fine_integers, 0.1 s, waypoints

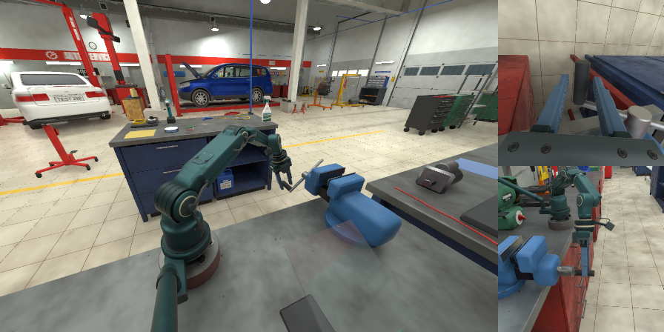R 428 199 890, 34 0 -94, 94 0 34, 36. Camera 35 -316 1315, 34 82 -47, 92 -38 0
42802,19920,88961,20372,20303,3595,3594

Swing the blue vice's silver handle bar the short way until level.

43823,19964,86311,20333,20263,3644,3586
